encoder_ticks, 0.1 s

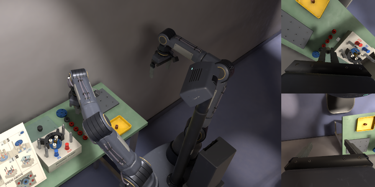R joints -27 6 -15 84 -18 95 11, 396 -243 256, 0 0 -100, 0 100 0, 110. L joints 11 24 30 81 -31 86 55, 483 211 170, 0 -1 -100, -54 84 -1, 14. Torso joints 433. Base. Camera -464 889 1479, 46 -54 -71, -67 -73 12
1742,2111,1877,3004,1841,3125,2175,110,2168,2315,2392,2971,1701,3021,2673,14,433,0,0,2048

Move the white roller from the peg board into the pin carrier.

1741,2111,1877,3004,1840,3126,2176,110,2249,2247,2361,3008,1731,3005,2624,0,433,0,0,2048
